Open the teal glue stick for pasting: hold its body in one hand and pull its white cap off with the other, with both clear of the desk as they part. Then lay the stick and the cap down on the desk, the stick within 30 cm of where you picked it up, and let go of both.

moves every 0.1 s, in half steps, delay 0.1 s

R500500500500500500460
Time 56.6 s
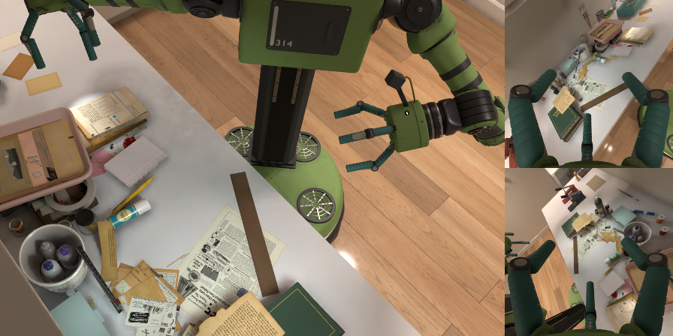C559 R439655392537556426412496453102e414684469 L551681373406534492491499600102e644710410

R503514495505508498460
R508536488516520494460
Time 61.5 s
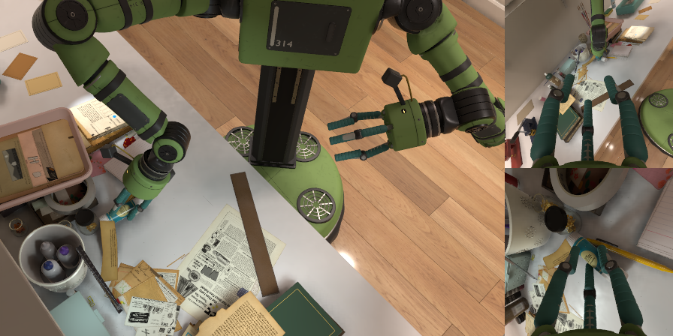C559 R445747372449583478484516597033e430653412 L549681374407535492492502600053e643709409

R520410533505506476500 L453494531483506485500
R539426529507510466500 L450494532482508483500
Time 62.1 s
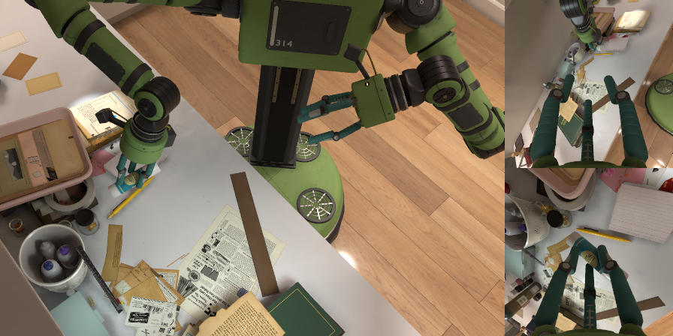C559 R453728380471594484495515599033e421647431 L536679383412547491500518598053e635702396

R564476514509512456500 L447496533483508484500
R564476514508512455500 L448496531483508484500
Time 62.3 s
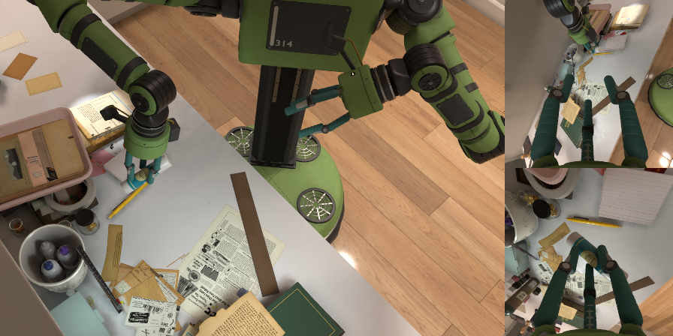C559 R460725382487598489502512599033e419648435 L530679387415552490505526597053e627697389

R562476513508512455500 L449500529482508483500
R561476515508512455500 L452502528481508484500
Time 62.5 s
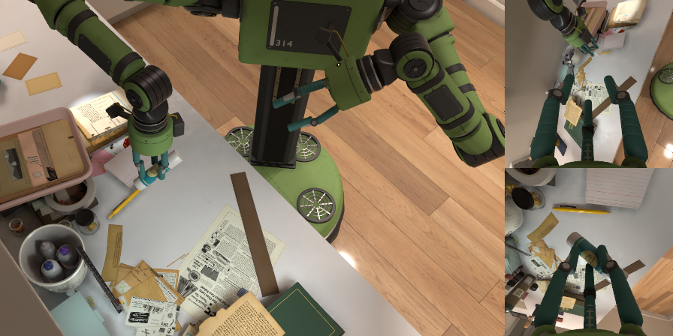C559 R466723383500600491508509599033e418650437 L525678390417556490509530595053e621693385

R561476515509510458500 L452506527481508484500
R563476516509512458500 L455510521481508484500
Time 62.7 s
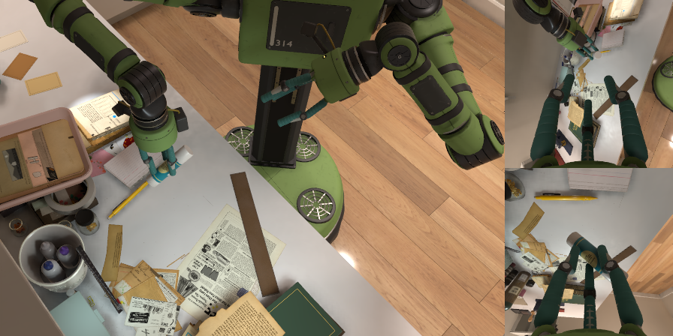C559 R472721384514599493512505599033e417652439 L521679392420559488513536593053e616690381

R564474514508512455500 L455516517482508483500
R564474514508512455500 L459520512483508484500
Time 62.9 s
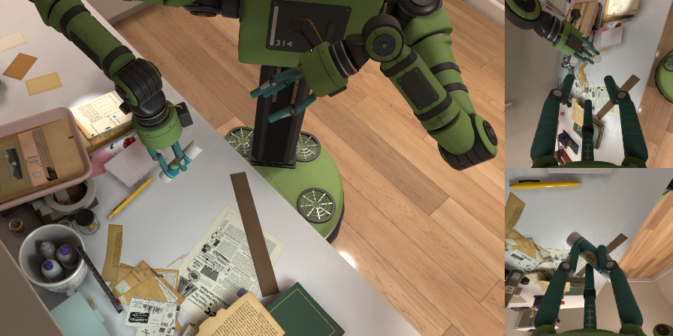C559 R476719385523597494515502599033e416652440 L518679394422561487516539591053e613688380

R561474515508510455500 L463522509484508486500
R561476515509510458500 L469524505484508486500
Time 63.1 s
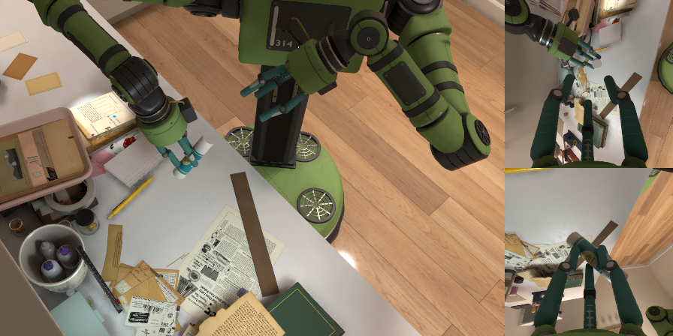C559 R483716387539592495520497598033e415655442 L513682396426565485521544587053e605684378

R558476513508510459500 L475526502485506489500
R552478511506510463500 L479528497487506490500
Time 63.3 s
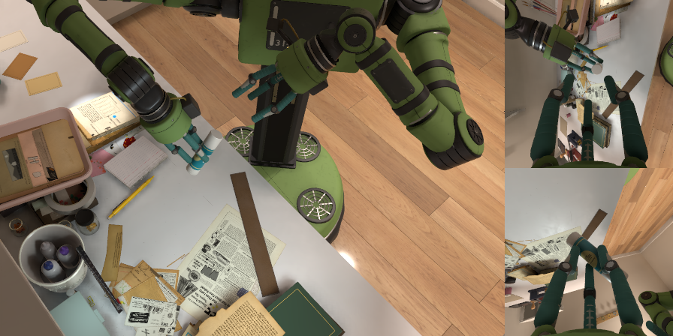C559 R487715388549587496521493597033e415657443 L511683396428567484524547585053e604684377

R544480509505508469500 L484526497491504491500
R533486509505506476500 L486522496493504492500
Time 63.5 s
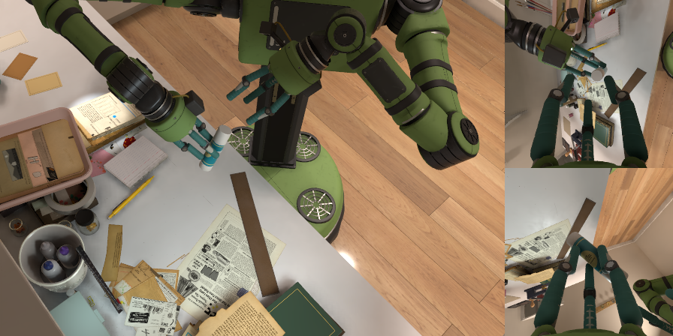C559 R493712389560580496524487596033e414659445 L508687396430569482528550582053e601683377

R520492505502504486500 L493514497
hold
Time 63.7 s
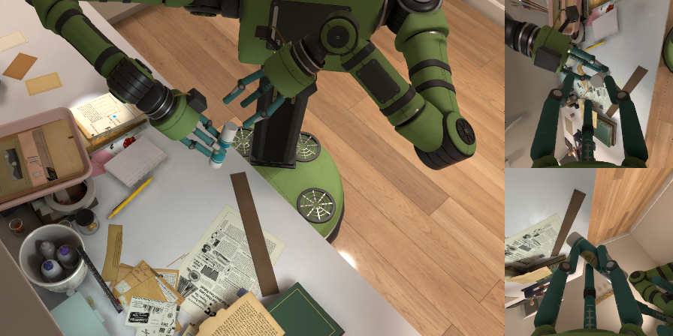C559 R496711389565576496524485596033e414659445 L507688396431570481530551581053e600683377

R502498501501500498500
hold
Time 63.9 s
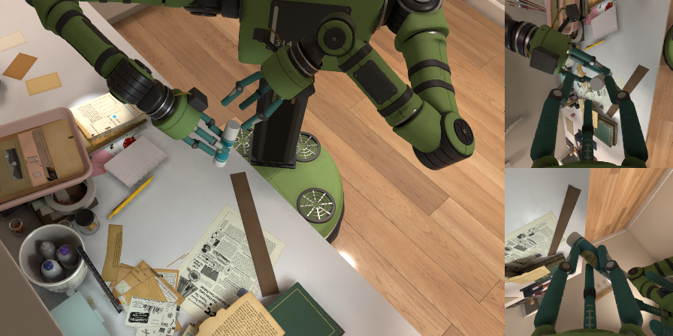C559 R497711390567574495525484595033e414660445 L507689395432570481531551580053e600683377

hold
L493512497
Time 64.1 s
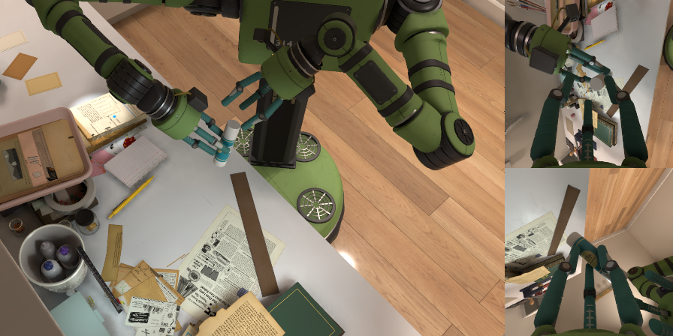C559 R497711390567574496525483595033e414660445 L507689395432570481531551580053e600683377

L485526493
L480536491
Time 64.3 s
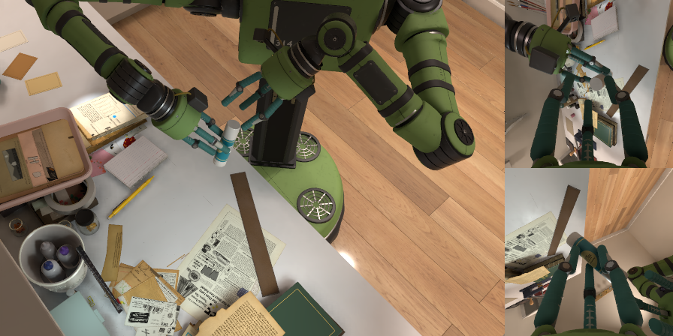C559 R497711390567574496525483595033e414660445 L507689395432570481530551580053e600683377

L477536492
L481534493
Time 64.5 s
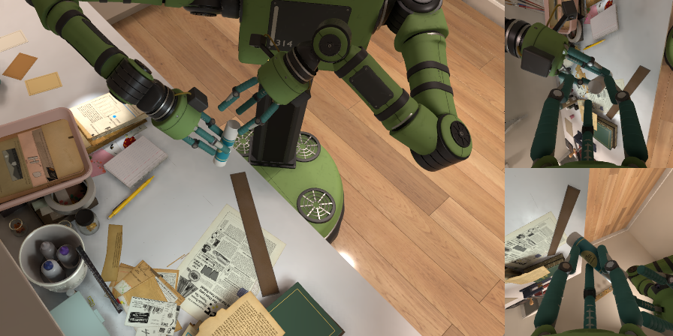C559 R497711390567574496525483595033e414660445 L505693394432570481531551580053e599686377

L485528493
L491516496
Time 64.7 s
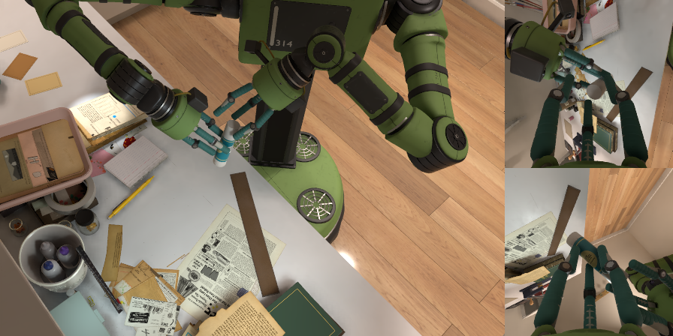C559 R497711390567574496525483595033e414660445 L503696394432571481531551580053e598688378

hold
hold
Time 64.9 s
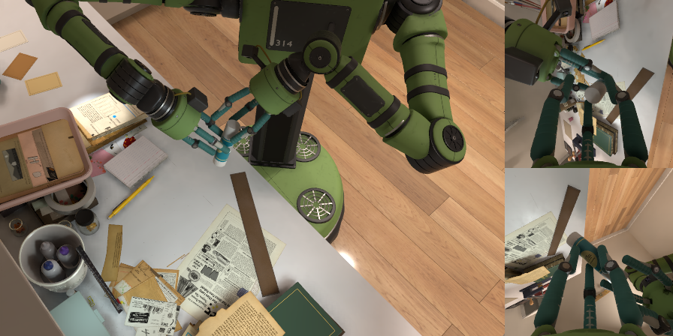C559 R497711390567574496525483595033e414660445 L502698393432570481531551580053e598689378

hold
L502500501500500500460
L502500501500500500460
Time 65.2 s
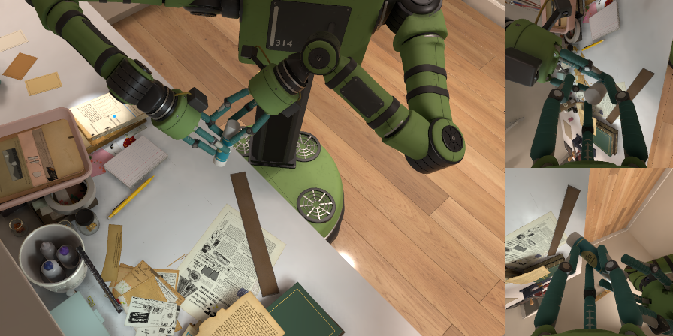C559 R497711390567574496525483595033e414660445 L502698393432570481531551580053e598689378

L500500500500500500460
L500500500500500500465
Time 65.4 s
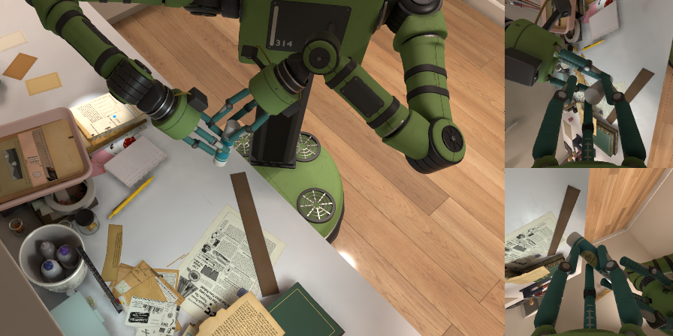C559 R497711390567574496524483596033e414660445 L502698393432570481530551580035e598689378

hold
hold
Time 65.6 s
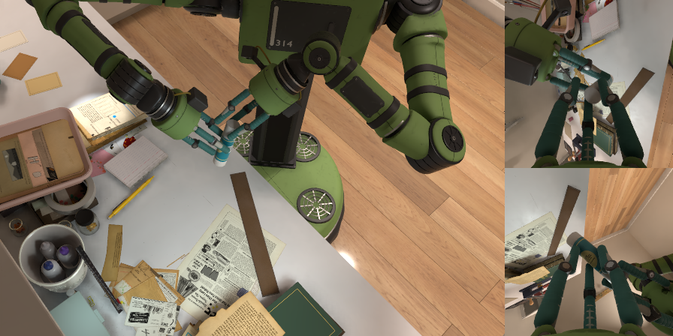C559 R497711390567574496524483596033e414660445 L502698393432570481531551580033e598689378

L499498502
R501502498e498508499 L501496503
R499506497 L501492503
R497510497 L503488503
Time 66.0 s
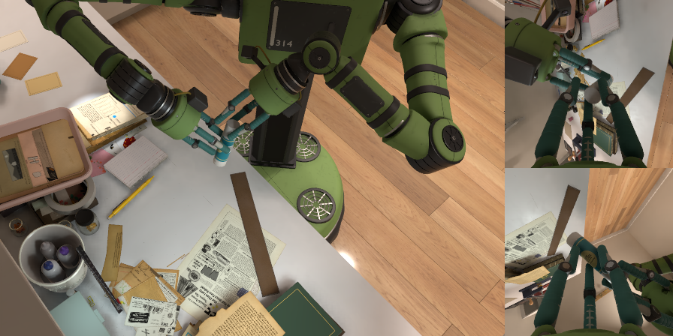C559 R497710390567574496524483596033e414660445 L502698393432571481530551580033e598689378

R495516496 L502480505
R496514498 L506480507
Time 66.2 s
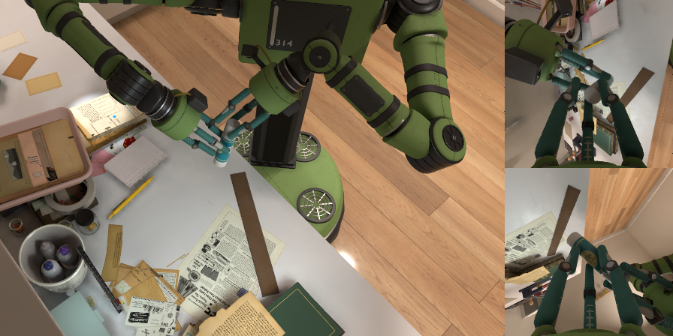C559 R497711390567574496524483596033e414661445 L502697393432570481530552580033e598688378

R496514498 L506478507
R495516497 L506476505
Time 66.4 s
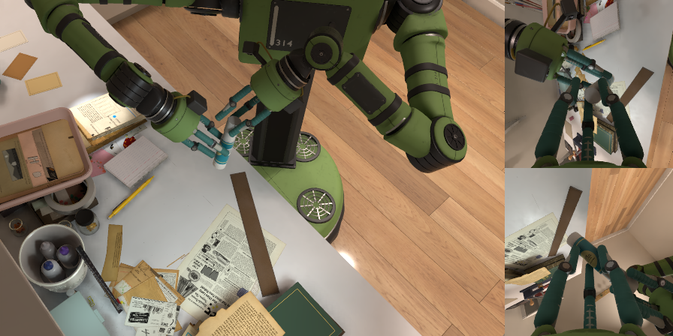C559 R496713389567574496525483595033e414662445 L503695394432570481531551580033e598686377

R494520495497498503500 L510472502500496500500
R491528491493492510500e504484486 L515468500503492499500
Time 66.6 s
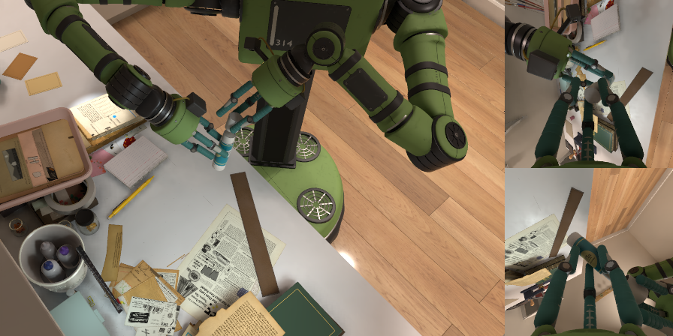C559 R496714389567574496525483595033e414662445 L503693394432570481530551580033e597685377

R486534487488486516500e508476477 L524480491505486498500
R483534484483480523500 L536506475508480497500
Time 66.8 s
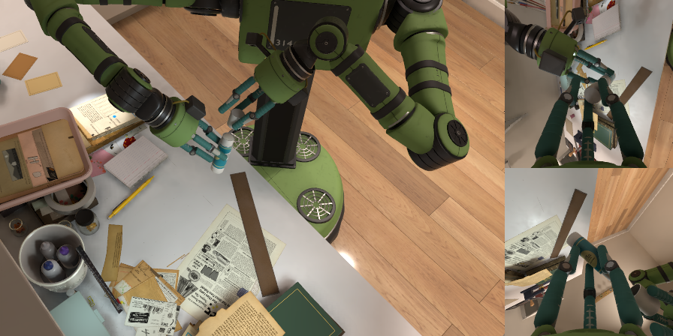C559 R495716389566575496523485596033e414661444 L504690394432570480529551581033e597683377

R481532480479476526500 L544534457508474497500
R481526480478474529500 L551552447511472496500
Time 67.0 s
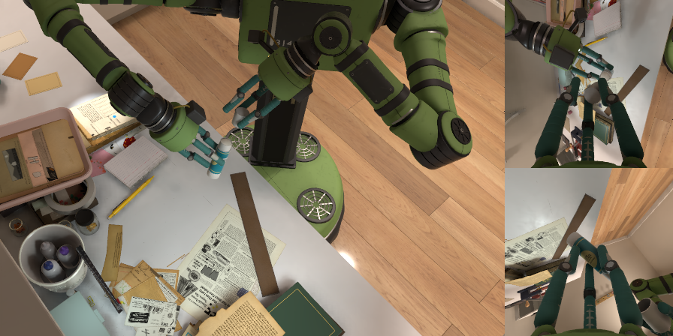C559 R494720387561579496519491598033e415659441 L507690393434572478525549584033e599683377

R479524479478474529500 L553558443511470496500
R479520479478476529500 L553560443511470496500
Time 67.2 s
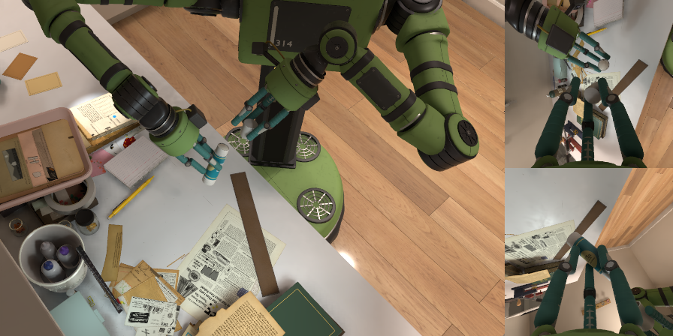C559 R492722385554584495511499599033e416656439 L511694388437573474518546587033e604686378

R480518477476476528500 L551560442509468495500
R481516478476474528500 L551562442509468495500
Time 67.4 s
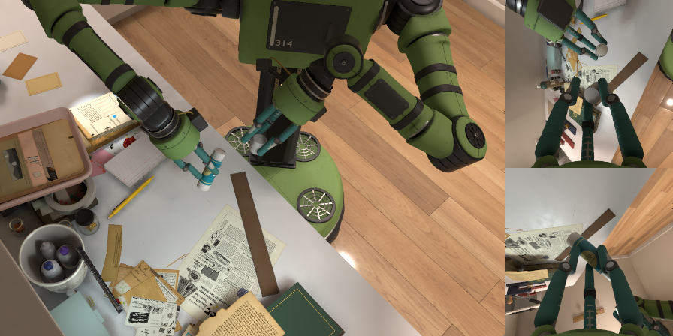C559 R490724383547588493502507600033e417654436 L516699383440575471510543590033e609689380

R481516478478474528500 L553560443509468495500
R480518477478474528500 L553560443511470496500
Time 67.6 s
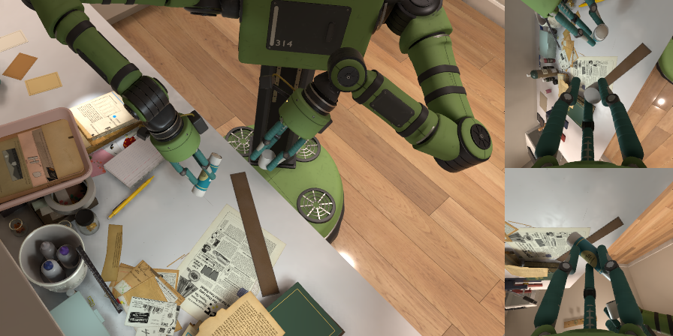C559 R488726381539591489494514599033e418651434 L521705378444576467502540591033e614692381

R480518477478476528500 L553560443511470496500
R480516477478474529500 L553560443511470496500
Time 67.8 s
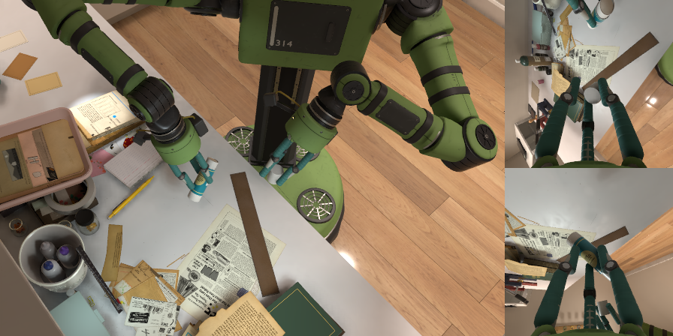C559 R486727379532594486484520597033e420649432 L525710372448578465493537592033e618695384

R480516477478476529500 L553560443509468495500
R480516477478474529500e512492479 L553560443509468495500
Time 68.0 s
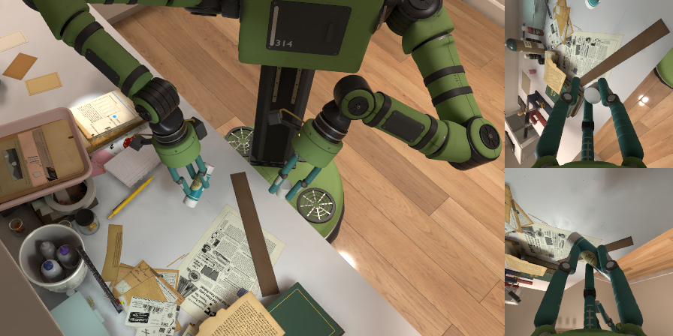C559 R485729377525595482474524594033e421648430 L530716367453580463485534593033e622697386

R481518478478474528500e512496479 L553560443511470496500
R480518477477474527500 L553560443511470496500
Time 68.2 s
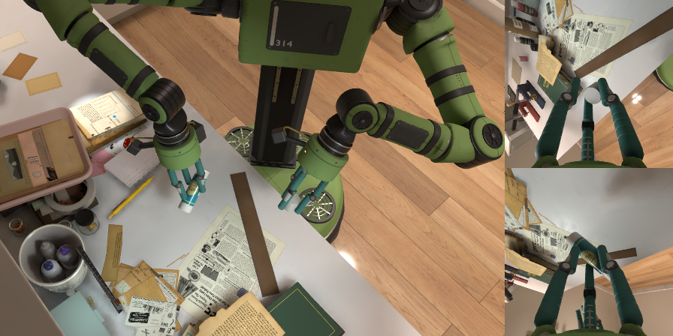C559 R482731375516596476462528588033e423646427 L536723360459582460474531591033e626700389

R480518477476476528500 L551560447511470496500
R480520477476476528500 L548562449509472495500
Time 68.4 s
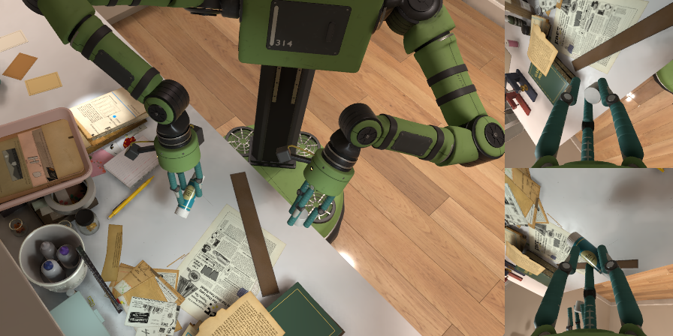C559 R481732373511595472455530584033e424646426 L539727356462584460468529590033e627700390

R480524477478474529500 L542562458506476496500
R480528477478474528500 L535562463505480498500
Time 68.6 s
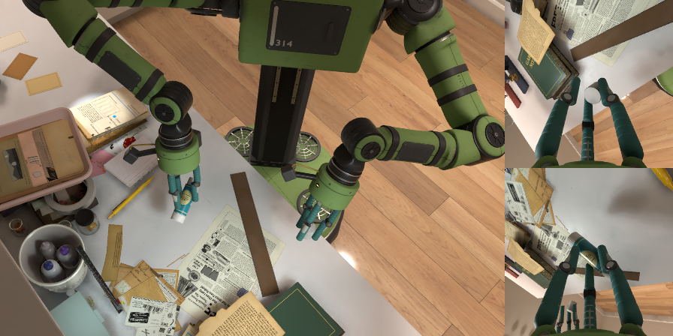C559 R479734371504593464443532576033e425646423 L545734351469586459459526587033e628703392

R481534478478474528500 L525558474503484497500
R481540478478476528500 L517554482503490499500
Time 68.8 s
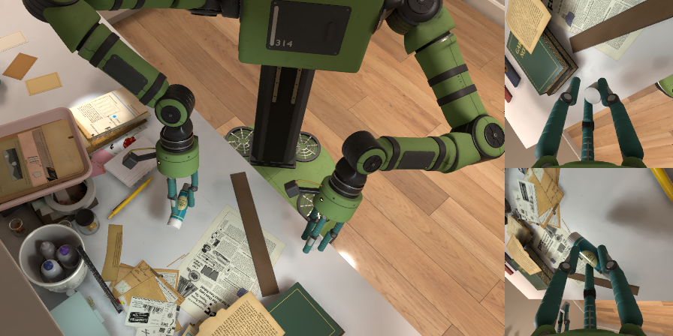C559 R477737368499591458434531569033e426648420 L548740347472587459453525585033e629705393

R485546480479478526500 L509546491
R488548483484484519500 L505538494500498500500
